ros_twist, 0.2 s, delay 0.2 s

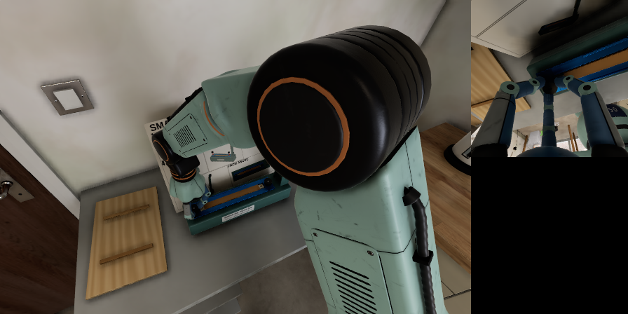R 411 202 86, 0 -1 -100, -73 -68 1, 19, tips 0 -16 146, 15 9 147, -17 8 147. Base. Camera 50 186 635, 67 -21 -71, -30 -96 0

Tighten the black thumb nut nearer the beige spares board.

twist: {linear: {x: -0.003, y: 0.001, z: 0.001}, angular: {x: 0.00, y: 0.01, z: 1.00}}
gripper: {position: 0.022}
thumb: {thumb_x: 0.000, thumb_y: -0.030, thumb_z: 0.010}
index: {index_x: 0.041, index_y: 0.021, index_z: 0.015}
middle: {middle_x: -0.046, middle_y: 0.021, middle_z: 0.015}
cmd_vel: {linear: {x: 0.000, y: 0.000}, angular: {z: 0.00}}
